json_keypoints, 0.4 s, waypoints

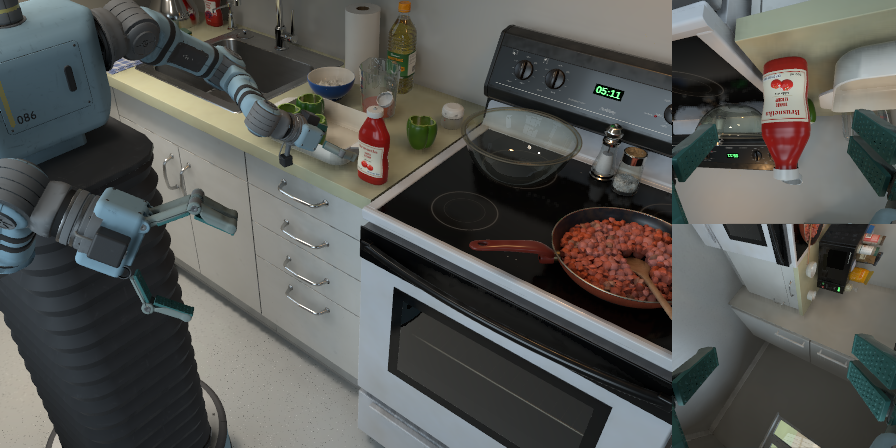R 635 -92 380, 68 57 -47, 18 49 85, 120. L 278 551 134, 21 81 -55, -97 25 0, 120. Camera 1105 -415 867, -52 60 -60, 76 65 0
{"right": {"points": [553.6, -160.3, 436.5, 622.3, -126.7, 320.5, 647.4, -57.8, 439.7]}, "left": {"points": [252.8, 454.1, 200.0, 210.2, 568.6, 133.9, 345.7, 533.4, 133.8]}}

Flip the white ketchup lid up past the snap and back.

{"done": true}
